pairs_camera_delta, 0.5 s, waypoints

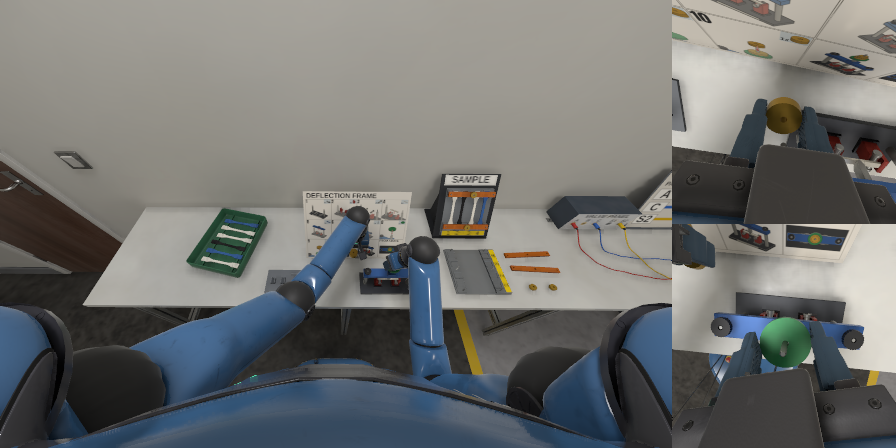R 202 138 784, -8 31 95, 97 -21 15, 51. L 70 112 896, 0 59 81, 100 -1 0, 34. Base. Head 0 54. Camera 896, 0 -59 -81

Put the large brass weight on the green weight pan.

R: position x=+0 y=+6 z=+8 grip=+15 | L: position x=+0 y=+0 z=+0 rotation rx=+0.1 ry=+0.0 rz=+0.0 grip=-34 | base forward=+0 left=+0 turn_left=+0.0
